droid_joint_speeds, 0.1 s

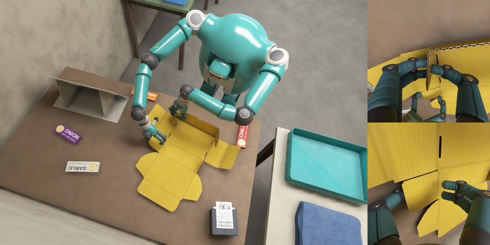R joints 78 35 -64 53 100 -67 -72, 602 -90 23, -1 46 -89, -12 88 45, 46, tips 0 -32 130, 12 31 131, -12 31 131. L joints 85 21 -74 96 63 -82 -6, 423 -89 56, 18 -13 -98, 14 98 -10, 0, tips 0 11 129, 12 -5 131, -12 -5 130. Torso joints 463. Base. Camera 948 247 1146, -42 -22 -88, -56 83 5

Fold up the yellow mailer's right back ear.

[0.00, 0.00, 0.00, 0.00, 0.00, 0.00, 0.00, 0.64, 0.000, 0.000, 0.000, 0.000, 0.000, 0.000, 0.000, 0.000, 0.000, 0.00, 0.00, 0.00, 0.00, 0.00, 0.00, 0.00, 1.00, 0.000, 0.064, 0.041, 0.000, -0.046, 0.037, 0.000, -0.033, 0.032, 0.000, 0.000, 0.000, 0.00]
